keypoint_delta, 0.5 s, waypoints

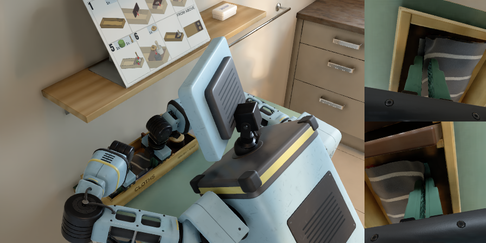R -152 1006 1052, -19 97 16, 71 25 -66, 4. L -269 1006 926, -19 97 16, -72 -25 65, 10. Base. Camera 1052, -2 61 79, 100 4 0

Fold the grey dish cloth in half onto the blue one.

R500496500493497508514503488 L500497500497499503509502493 B500500500
